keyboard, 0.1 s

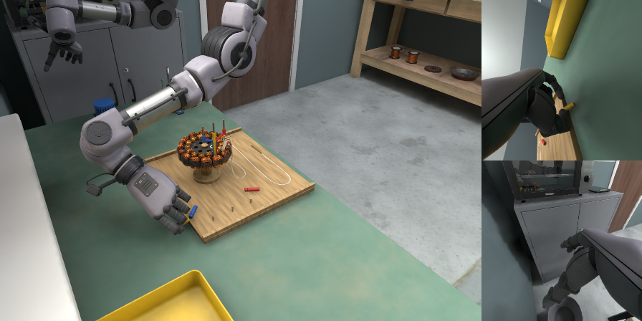R -635 413 1155, -57 82 6, 10 0 99, 96, tips 15 -12 123, 26 105 124, 5 106 125, -16 106 122, -40 102 103. L -129 532 520, 50 83 24, -56 10 83, 10, tips 15 -29 108, 22 -64 109, 5 -43 74, -11 -40 66, -27 -38 60. Base. Camera 556, 0 58 81, 100 0 0

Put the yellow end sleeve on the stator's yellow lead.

L> f7 w1 x1
